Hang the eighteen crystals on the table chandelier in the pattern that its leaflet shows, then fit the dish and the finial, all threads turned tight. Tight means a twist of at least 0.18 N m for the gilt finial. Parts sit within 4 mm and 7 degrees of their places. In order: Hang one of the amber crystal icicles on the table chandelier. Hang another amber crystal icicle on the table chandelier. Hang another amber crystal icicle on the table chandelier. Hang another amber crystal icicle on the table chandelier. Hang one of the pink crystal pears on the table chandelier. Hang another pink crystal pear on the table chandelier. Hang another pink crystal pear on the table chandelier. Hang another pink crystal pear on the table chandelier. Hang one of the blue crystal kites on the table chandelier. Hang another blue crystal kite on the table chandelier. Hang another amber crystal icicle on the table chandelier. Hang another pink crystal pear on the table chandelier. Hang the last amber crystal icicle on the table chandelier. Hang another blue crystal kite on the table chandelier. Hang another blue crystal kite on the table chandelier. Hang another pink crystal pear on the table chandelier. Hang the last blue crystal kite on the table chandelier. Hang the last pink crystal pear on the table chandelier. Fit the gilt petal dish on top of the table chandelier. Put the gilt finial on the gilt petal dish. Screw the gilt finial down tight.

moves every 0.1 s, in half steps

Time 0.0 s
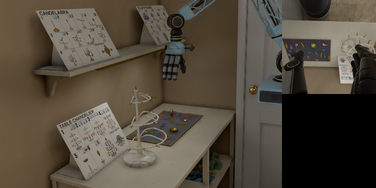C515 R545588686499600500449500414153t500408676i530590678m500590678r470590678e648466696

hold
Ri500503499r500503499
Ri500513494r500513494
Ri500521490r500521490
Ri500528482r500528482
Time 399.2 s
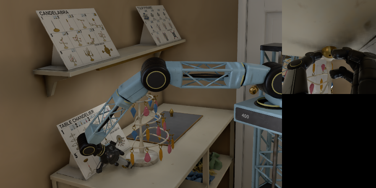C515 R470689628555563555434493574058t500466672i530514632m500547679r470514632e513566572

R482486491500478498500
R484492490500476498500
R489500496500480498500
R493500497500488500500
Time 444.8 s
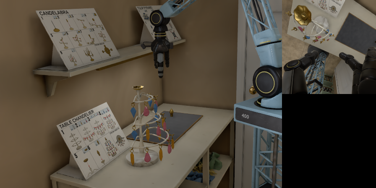C515 R524582670498600500505500600066t500454676i530621660m500544678r470624657e611462611

R537522539500442500500e502504514
R535522539500444498500e493504509
R530520536500448498500e494506511
R528516532500454498500e498506514
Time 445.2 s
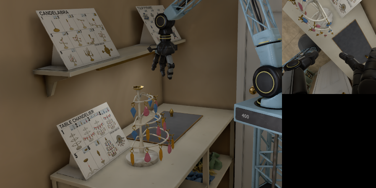C515 R531587678499600499465500594066t500454676i530625657m500544678r470624657e611463614

R522512525500468498500e498504512
R513506516502480498500e497502505
Re496500501
hold
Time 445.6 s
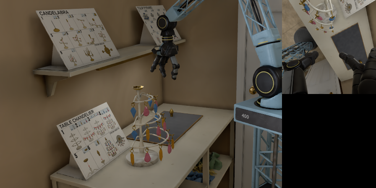C515 R535589681500600500450500586066t500454676i530625657m500544678r470624657e611463615

R502500500500500500500
hold
R500500500
hold
hold
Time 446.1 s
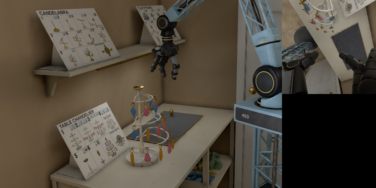C515 R535589681500600500450500586066t500454676i530625657m500544678r470624657e611463615

B498500503
B492500511
B483500522
B474499534
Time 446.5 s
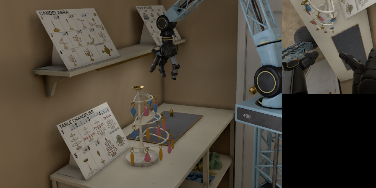C515 R534589680500600500447500585066t500454676i530625657m500544678r470624657e612463616

R502500500 B465499546
B458498555
R500500498 B452497563
B447497570
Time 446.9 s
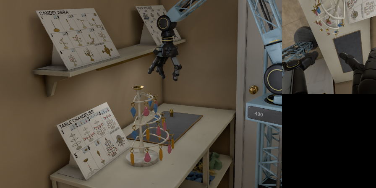C515 R534589672500600500435500576066t500454676i530625657m500544678r470624657e621463620

B443496573
B441496577
B441496577
B442496575
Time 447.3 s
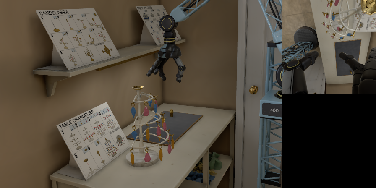C515 R536589661500600500420500560066t500454676i530625657m500544678r470624657e631463629

B444496572
B448497566
B455497558
B462498550
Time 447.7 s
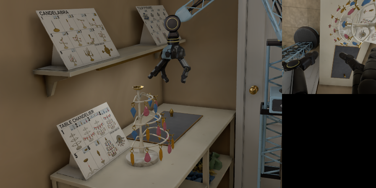C515 R539589652500600500410500544066t500454676i530625657m500544678r470624657e639463639

R499500497 B469498540
B478499527
R499498502 B487499516
R499500502 B495499503
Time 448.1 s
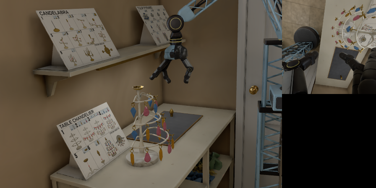C515 R542588649500600500407500536066t500454676i530625657m500544678r470624657e642463644

B498499493
B498499482
B495499471
B492500460
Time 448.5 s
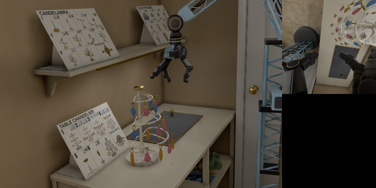C515 R542589656500600500408500540066t500454676i530625657m500544678r470624657e643463648

R501500503 B490500450
B489500441
B488500433
R500500500 B486500427
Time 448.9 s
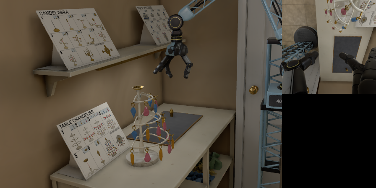C515 R547589684500600500416500554066t500454676i530625657m500544678r470624657e645463660

R501498503 B485500423
B484501419
R500500500500502500500 B484501417
R500500500 B484501418
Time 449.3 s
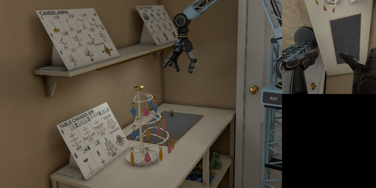C515 R561589720500600500430501571066t500454676i530625657m500544678r470624657e651463675

B485501420
B485501423
B486501428
R500500498 B487500435
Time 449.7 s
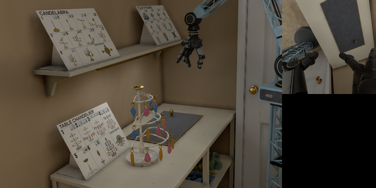C515 R582588751500600500447501585066t500454676i530625657m500544678r470624657e661463688

B489500443
B490500452
B492500462
R500500498 B494500473
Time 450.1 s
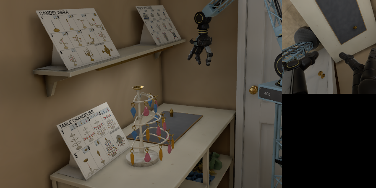C515 R599589769500600499459501591066t500454676i530625657m500544678r470624657e668463696

R497500497 B497500485
R495500495500498500500
hold
R500500500
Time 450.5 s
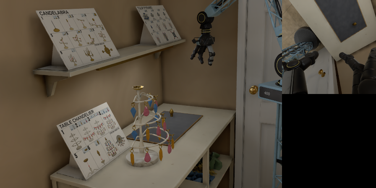C515 R602589772500600499461501592066t500454676i530625657m500544678r470624657e670463697

hold
hold
hold
R492514507500504500500t500503500m500497500 B500500500
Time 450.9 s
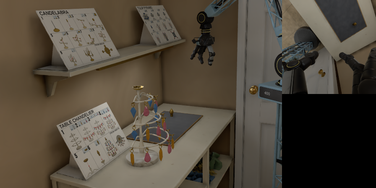C515 R602589772500600499461501592066t500454676i530625657m500544678r470624657e670463697

R484532515500510500500t500507500m500493500
R469560530500518500500t500510500m500490500
R457582544500526500500t500502499m500497499
R448598551500528500500t500506499i500498502m500492499r500497503
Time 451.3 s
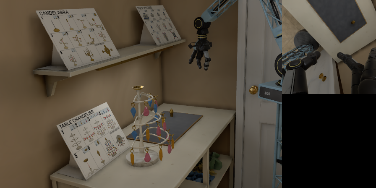C515 R597599777500600499472501596052t500461676i530625657m500536678r470624657e663469706

R447606553502528499500t500502500i500500499m500498500r500500499
R449608553502528501500t500505500m500496500e439564576
R448606551503530503500t500501500i500501499m500499500r500501499e440570572
R446606551503530503500t500504499i500502499m500493499r500502499e438574566
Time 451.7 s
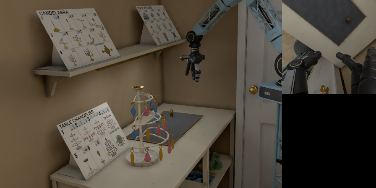C515 R586621788500600498492502600046t500464676i530621661m500533678r470620661e649482723

R441606549502528501500t500502500i500504496m500499500r500504496
R439606549502528501500t500503499i500503497m500496499r500502498
R439604547502528501500t500501501m500502501r500502498
R437604550502528501500
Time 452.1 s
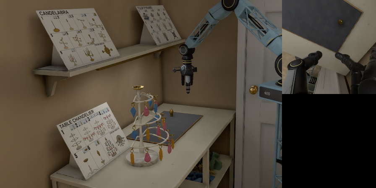C515 R574643798500600498512502599040t500466675i530624657m500530677r470624658e635500734

R434602546502526501500r500501499
R434600546504526501500m500501500e440602537
R440592543504524501500
R451572533502520501500
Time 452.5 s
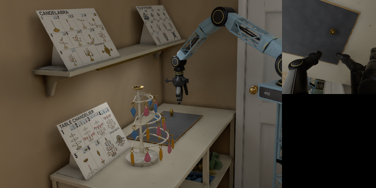C515 R561663808500600499530501595042t500466676i530624657m500531678r470625657e622521742

R463552523502514501500
R478528517502508501500
R488516510502504501500
hold
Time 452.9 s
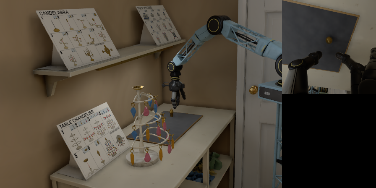C515 R556671812500600499537501593042t500466676i530624657m500532678r470625657e617531744

hold
hold
hold
R492502502
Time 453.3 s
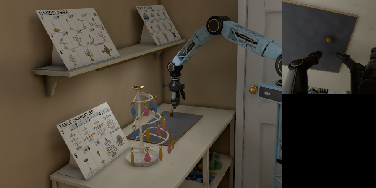C515 R556671812500600500537500593042t500466676i530624657m500532678r470625657e617531744

R483508505
R471516508
R465524510
R469530509
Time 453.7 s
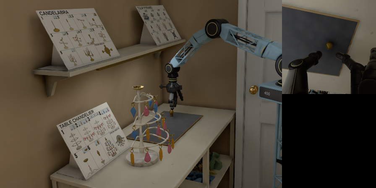C515 R550674813500600500537500593042t500466676i530624657m500532678r470625657e614537745

R475534507
R485534505
R494532502
R500522500
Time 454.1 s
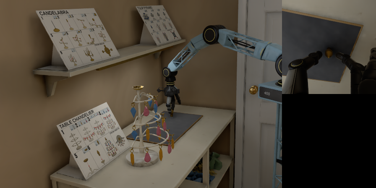C515 R547681815500600500537500593042t500466676i530624657m500532678r470625657e611545746

R502514499
hold
R500502500
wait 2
Rt500505500m500496500
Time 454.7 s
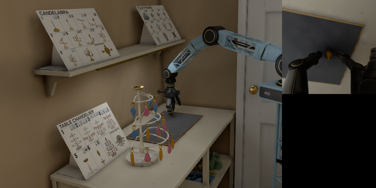C515 R547683815500600500537500593042t500466676i530624657m500532678r470625657e611546746

Rt500506500m500495500
Rt500506500m500495500
Rt500506500m500495500
Rt500506500m500495500
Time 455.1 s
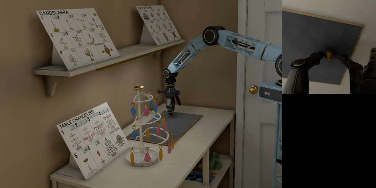C515 R547683815500600500537500593030t500473676i530624657m500526678r470625657e611546746

Rt500506500m500495500
Rt500501500m500495500
Rt500502500m500499500
Rt500505498i500498501m500493498r500498502
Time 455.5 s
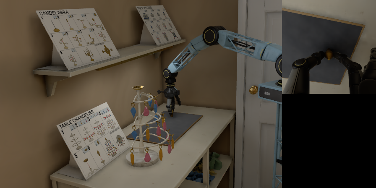C515 R547683815500600500537500593025t500475677i530624657m500523679r470625657e611546746

Rt500511496i500493506m500487495r500493506
Rt500513495i500493506m500482493
Ri500492506r500492506
Rt500512496i500492506r500492506
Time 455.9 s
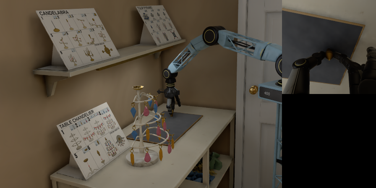C515 R547683815500600500537500593022t500477676i530616664m500522678r470617663e611546746

Ri500492506r500492506
Ri500492505r500492505
Ri500492505r500492505
Ri500492505m500482493r500492505
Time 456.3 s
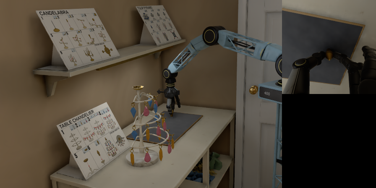C515 R547683815500600500537500593022t500477676i530607670m500522678r470607670e611546746

Ri500492505r500492505
Ri500492504r500492505
R499494498i500494503r500493504
R499486498
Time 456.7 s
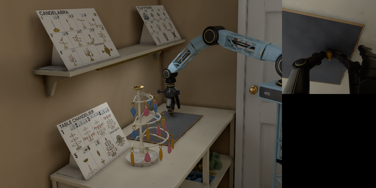C515 R547683814500600500537500593022t500477676i530598675m500522678r470599675e611546746

R501474496500494500500i500496502
R503464491501484502500
R507454475501468502500
R509450453501452504500
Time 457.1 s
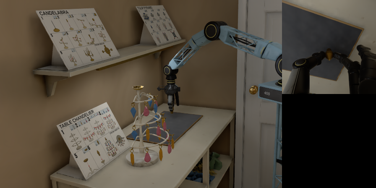C515 R548675811499600500522500598022t500477676i530595676m500522678r470597676e613539745

R512448434501442504500e536418489
R513446425499440502500
R514442421499440502500
R511442416498442501500
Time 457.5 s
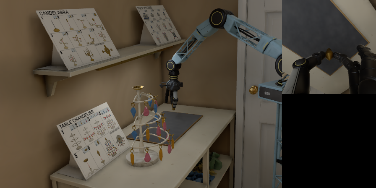C515 R550664795496600500479499598022t500477676i530595677m500522678r470597676e620522741

R508440412498442501500
R507438412498442499500
R506438413498442499500
R503436410498442499500e534442475
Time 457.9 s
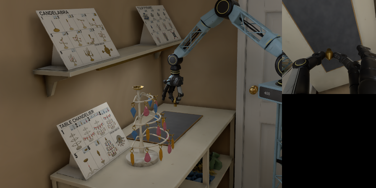C515 R551652777497600498441499581022t500477676i530595677m500522678r470597676e627507735

R498436409498442499500
R497434413498442499500
R495436412498442499500
R493434412498442499500
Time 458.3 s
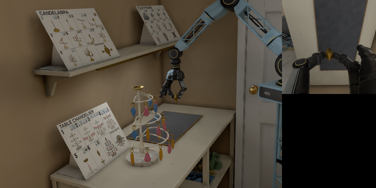C515 R550639759498600497413500550022t500477676i530595677m500522678r470597676e633496729

R491434413499444498500
R489434414499444498500
R485434413500442500500e521468473
R483434415500442500500
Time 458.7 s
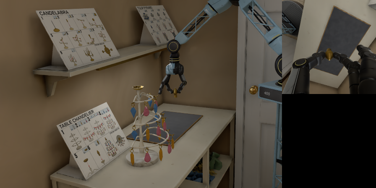C515 R548625741499600498401499510022t500477676i530595677m500522678r470597676e637487721

R482434418499442498500
R478436417499442498500
R474438418500442500500
R472436421500442500500
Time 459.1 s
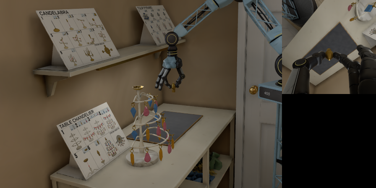C515 R543613724500600499405500469022t500477676i530595677m500522678r470597676e640482715

R472436421500442500500e504490486
R469438422500442500500e499494490
R467440424500442500500
R463442423500440500500
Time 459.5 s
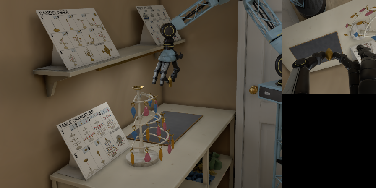C515 R537600708501600500426500433022t500477676i530595677m500522678r470597676e640480712

R461444424500440500500
R460446426498442501500
R458450427498442501500
R456452428499440502500e471516500
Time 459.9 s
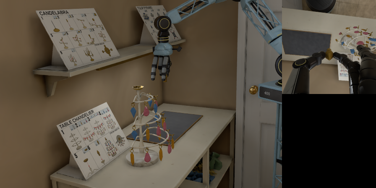C515 R528589693500600500461500408022t500477676i530595677m500522678r470597676e636480709

R452454429501440502500e466520499
R451456431501440502500e460524497
R448460430501440502500e455526495
R448466430498440501500
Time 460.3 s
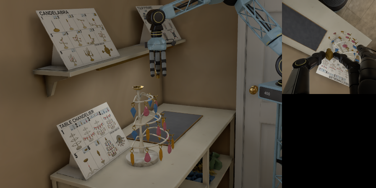C515 R518580678499600500503500400022t500477676i530595677m500522678r470597676e628485709

R447470432498440501500
R445474433498440501500
R444480431501442502500
R442486432501442502500
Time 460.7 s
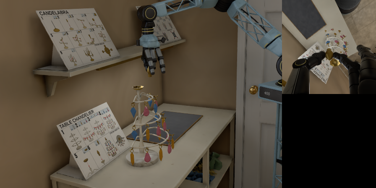C515 R506575665499600500545500411022t500477676i530595677m500522678r470597676e616493706

R442494432501440502500e432550474
R442500430498440501500e429556471
R442508430500440500500e430556462
R441516428501442502500e432554453
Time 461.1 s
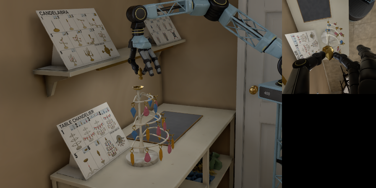C515 R494576650500600499578499438022t500477676i530595677m500522678r470597676e601504699

R449520434501448502500e441550455
R462522449501458502500
R475516466501472502500
R486510481501484502500
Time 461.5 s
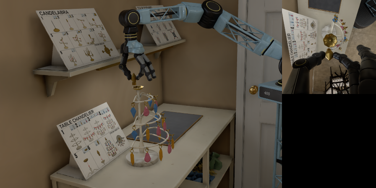C515 R487580641500600500592499461022t500477676i530595677m500522678r470597676e591513691

R495504489501492502500
hold
R500498500
hold
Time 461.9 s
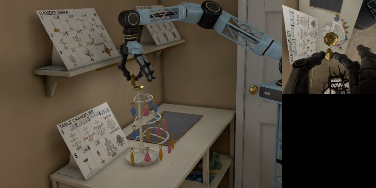C515 R486580640500600500593500463022t500477676i530595677m500522678r470597676e590513690

hold
hold
hold
R501498502
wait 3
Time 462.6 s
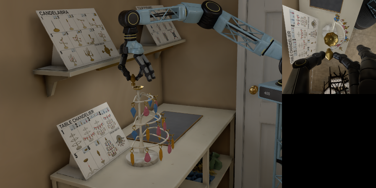C515 R486580640500600500593500463022t500477676i530595677m500522678r470597676e591513690

R512498507
R521498515
R525498528
R520500532
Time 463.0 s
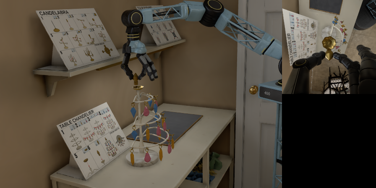C515 R490580644499600500593501463022t500477676i530595677m500522678r470597676e593511694

R513504531
R509504524499500498500
R506504515
R504506505
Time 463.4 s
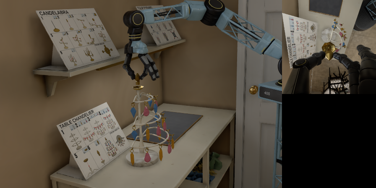C515 R492581648500600500593500463022t500477676i530595677m500522678r470597676e596510698

R501506502
R501506502
R500506500
R500506500
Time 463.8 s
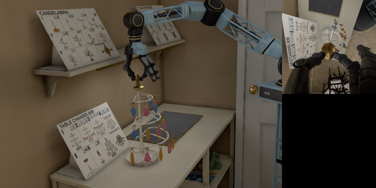C515 R492583648500600500593500463022t500477676i530595677m500522678r470597676e596510698

R500504500
R502504499
hold
R500502500
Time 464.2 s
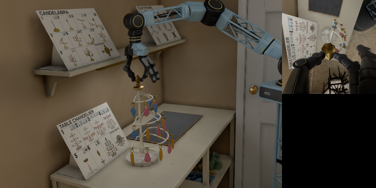C515 R492584648500600500593500463022t500477676i530595677m500522678r470597676e596510698

hold
hold
hold
R502504499
R502508499
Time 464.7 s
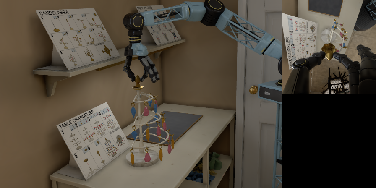C515 R492584648500600500593500463022t500477676i530595677m500522678r470597676e596511698

R500510500e498508507
R500508500
hold
hold
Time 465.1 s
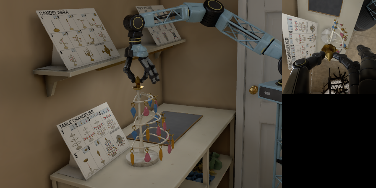C515 R492586649500600500593500463021t500477676i530595677m500522678r470597676e595511699

hold
Rt500510497m500483494
R501502498500506500500t500509497m500484494
R499502498500536500500m500485495
R499502498500570500500t500508498m500486495
